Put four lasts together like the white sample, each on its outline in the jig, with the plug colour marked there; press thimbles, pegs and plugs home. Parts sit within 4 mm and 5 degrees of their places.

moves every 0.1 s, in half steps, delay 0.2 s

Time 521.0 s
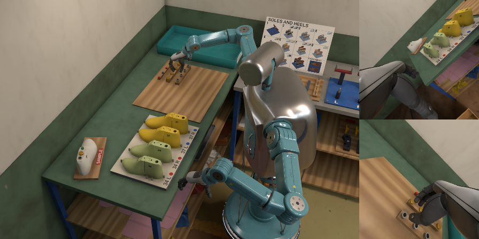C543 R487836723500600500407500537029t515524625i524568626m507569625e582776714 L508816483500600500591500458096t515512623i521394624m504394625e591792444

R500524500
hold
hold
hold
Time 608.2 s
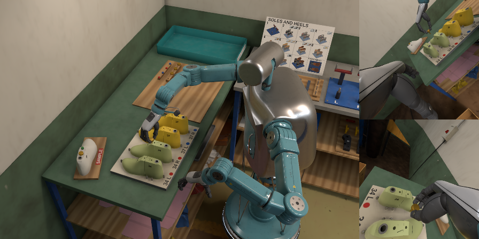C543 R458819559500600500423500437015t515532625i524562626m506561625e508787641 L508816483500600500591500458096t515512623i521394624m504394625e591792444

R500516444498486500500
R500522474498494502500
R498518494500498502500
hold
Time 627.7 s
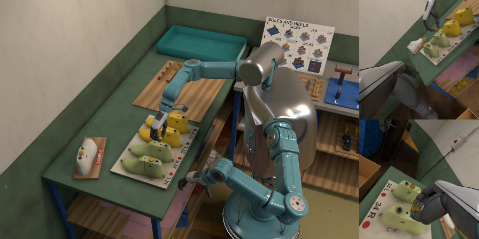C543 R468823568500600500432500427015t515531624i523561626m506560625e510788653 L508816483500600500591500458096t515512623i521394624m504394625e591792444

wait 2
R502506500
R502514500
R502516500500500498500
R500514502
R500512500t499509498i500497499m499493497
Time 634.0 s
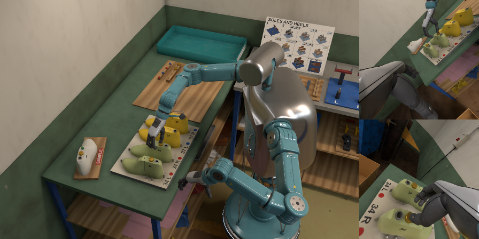C543 R465830564500600500432500427029t515525624i524569625m507569625e509790648 L508816483500600500591500458096t515512623i521394624m504394625e591792444

hold
R500504502t502498501
R500480504t502497501i500501500m500502500
R500450516t502495502
R502432538500504502500t500498500m500501500
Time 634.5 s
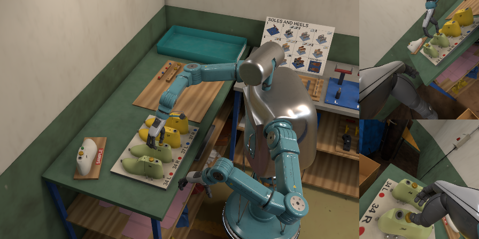C543 R465830564501600501432501427028t515526624i524569625m507569625e509790648 L508816483500600500591500458096t515512623i521394624m504394625e591793444

R502452572500508502500t499500500e510474560
R500482598500510500500e520488586
R501498612500512500500e530500596
R503500614500512498500e536504592
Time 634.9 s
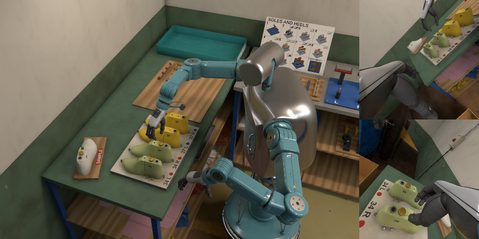C543 R465819572500600501430500429033t516522625i524570625m507571625e510785655 L508816483500600500591500458096t515512623i521394624m504394625e591792444

R503500614500512498500e542504588
R501502612500512500500e546502582
R501502612500512500500
R503502614500512498500
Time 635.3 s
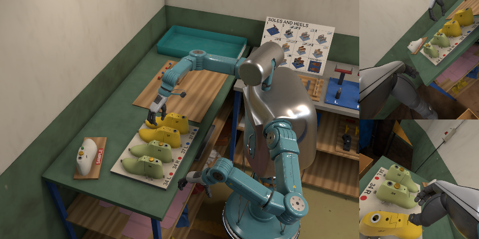C543 R465819593500600500425500434033t515522625i524570625m507571625e517786675 L508816483500600500591500458096t515512623i521394624m504394625e591792444

R503500614502514498500
R503500612502514500500
R505500612500516500500
R505500612500516498500
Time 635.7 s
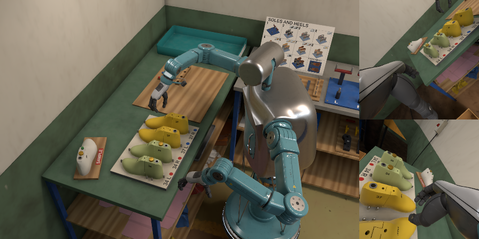C543 R466819620500600500418500442033t515522625i524570625m507571625e529786691 L508816483500600500591500458096t515512623i521394624m504394625e591792444

R507502614500516498500
R507500614500518500500
R509500612502520500500
R509500612502520500500
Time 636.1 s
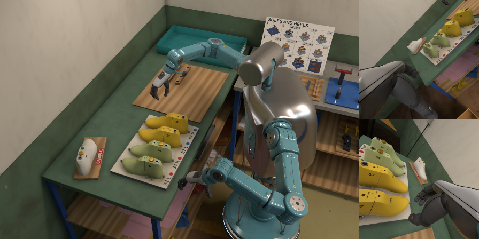C543 R467819644500600500412500452033t515522625i524570625m507571625e542786702 L508816483500600500591500458096t515512623i521394624m504394625e591792444

R511502612500520500500
R513502612500522500500
R513500612500524500500
R513500612500524500500
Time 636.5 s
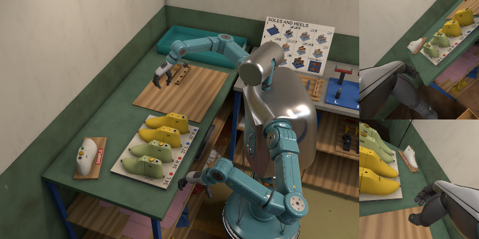C543 R469819665500600500407500464033t515522625i524570625m507571625e556784709 L508816483500600500591500458096t515512623i521394624m504394625e591792444

R515500612502526500500
R517500612502526498500
R517500612500526500500
R519500612500528500500
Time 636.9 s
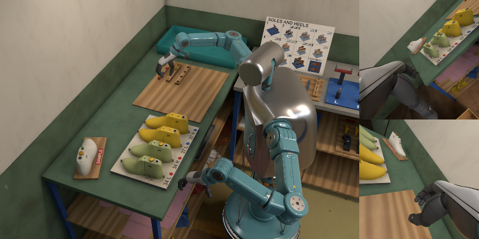C543 R473819692500600500401500483033t515522625i524570625m507571625e566782713 L508816483500600500591500458096t515512623i521394624m504394625e591792444

R519502612502530500500
R519502610502528500500
R519502610500528500500
R519504610500530500500
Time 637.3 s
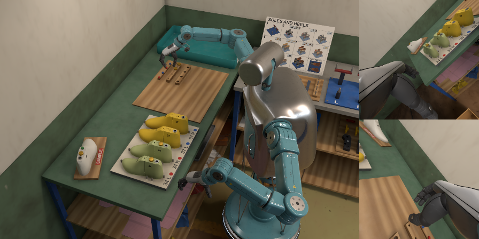C543 R477819716500600500400500504033t515522625i524570625m507571625e572780714 L508816483500600500591500458096t515512623i521394624m504394625e591792444

R519516608502528500500
R518534602502526500500
R516558588502522500500
R512580570502518500500
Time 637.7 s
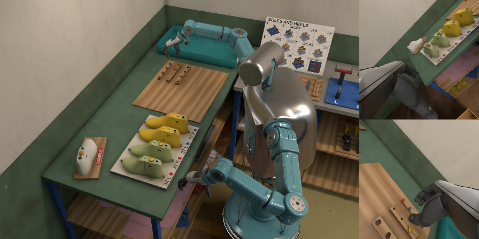C543 R481821740500600500403500524033t515522625i524570625m507571625e573780714 L508816483500600500591500458096t515512623i521394624m504394625e591792444

R508588546502512500500
R504586524502508500500
R502570510
R500550502
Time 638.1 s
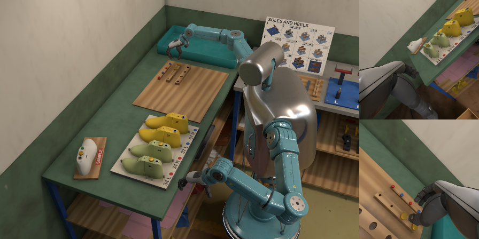C543 R484833754500600500407500536033t515522625i524570625m507571625e569782713 L508816483500600500591500458096t515512623i521394624m504394625e591792444

R500526500
hold
hold
hold
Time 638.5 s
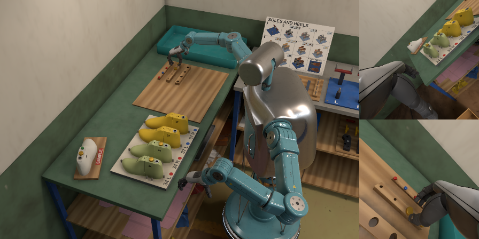C543 R484847756500600501408500538033t515522625i524570625m507571625e568785713 L508816483500600500591500458096t515512623i521394624m504394625e591792444

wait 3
R500516500498500500500
R498534498
R498536498
R500526500
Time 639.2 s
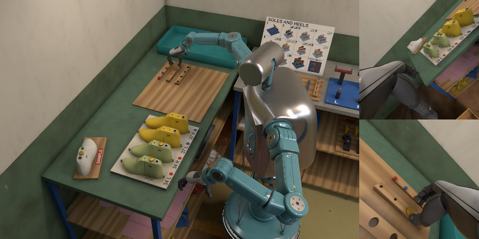C543 R484848756500600500408500538033t515522625i524570625m507571625e567785713 L508816483500600500591500458096t515512623i521394624m504394625e591792444

R502514500
R500506500
hold
Rt500504500i500497500m500498500
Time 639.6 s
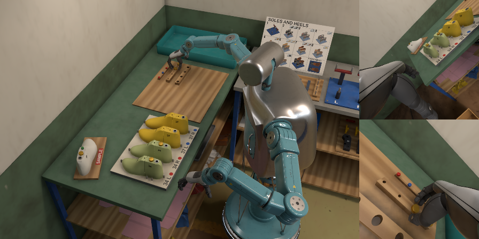C543 R484854756500600500408500538033t515522625i524570625m507571625e566787712 L508816483500600500591500458096t515512623i521394624m504394625e591792444

Rt500506500i500495500m500495500
Rt500506500i500495500
Rt500506500i500495500m500495500
Rt500505500i500495500m500495500
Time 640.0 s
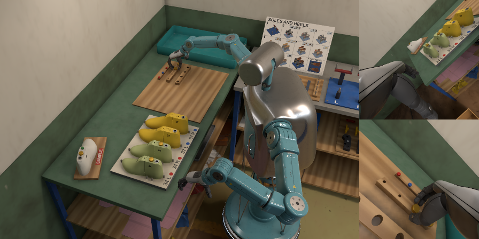C543 R484854756500600500408500538028t515526625i524568625m507569625e566787712 L508816483500600500591500458096t515512623i521394624m504394625e591792444

Rt500505500i500495500m500495500
Rt500501500i500494500m500495500
Rt500504498i499498499m500499499
Rt500509497i499498499m500498499
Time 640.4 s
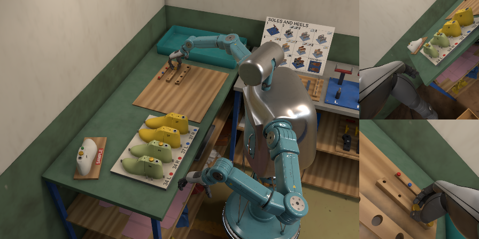C543 R484854756500600500408500538017t515530625i524562626m507563625e566787712 L508816483500600500591500458096t515512623i521394624m504394625e591792444

Rt501514496i499497498m500497498
Rt501508498i499497499m500497499
hold
hold
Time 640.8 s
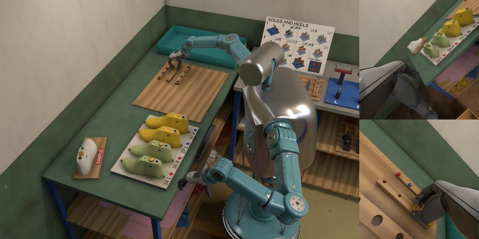C543 R484854756500600500408500538016t515531624i524562626m507563625e566787712 L508816483500600500591500458096t515512623i521394624m504394625e591792444

R500478500
R500452500
R500422500
R500404498
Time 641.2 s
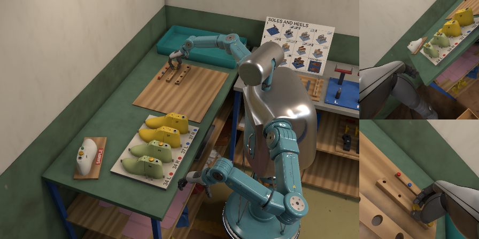C543 R484854756500600500408500538016t515532624i524562626m507563625e566787712 L508816483500600500591500458096t515512623i521394624m504394625e591792444

R498394492500496500500
R496396478500492500500
R488414450500484500500
R482436424500478500500t500508498i499495499m499496498
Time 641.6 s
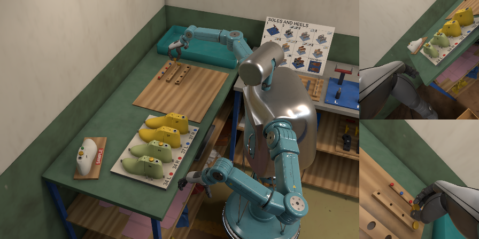C543 R484834755500600500407500537016t515532624i524562626m507563625e569782713 L508816483500600500591500458096t515512623i521394624m504394625e591792444

R480462406498472500500t501509498m499495498
R478484396498468500500t501510497i499494498
R477498392498466500500
R477500390500466500500
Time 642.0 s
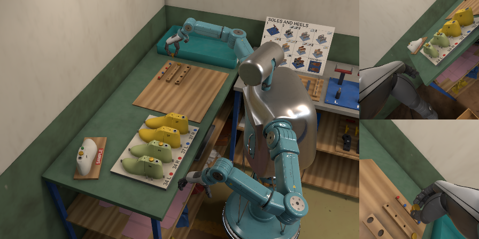C543 R480819741500600500403500523015t515532624i524562626m506563625e572780714 L508816483500600500591500458096t515512623i521394624m504394625e591792444

R479500390500468500500
R481500390498468500500
R481500390498470500500
R483500390498470500500
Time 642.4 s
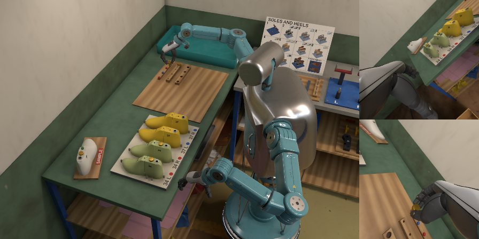C543 R476819721500600501400500502015t515532624i524562625m506563625e571780713 L508816483500600500591500458096t515512623i521394624m504394625e591792444

R487502390498472500500t500506498i500497499m500497498
R491500390500472500500t500507498i500496499m500496498
R493500390500474500500e462508490
R493500390498474500500t500507498i499497499m500497499
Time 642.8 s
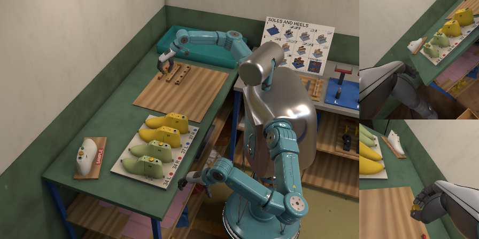C543 R472819694500600500403500477015t515532624i524562625m506563625e565783712 L508816483500600500591500458096t515512623i521394624m504394625e591792444

R497498390498476500500
R499500388500478500500t501508498i499497499m500496499
R501498388500478500500
R505500390498480500500i499496499
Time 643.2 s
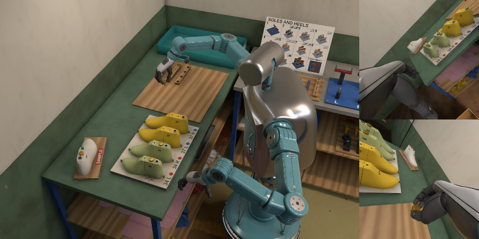C543 R471819670500600500409500459015t515532624i524562625m506563625e557785710 L508816483500600500591500458096t515512623i521394624m504394625e591792444

R507500390498480500500t501509498e448508472
R509500390500482500500
R511498390500484500500t500507498
R513500390498484500500
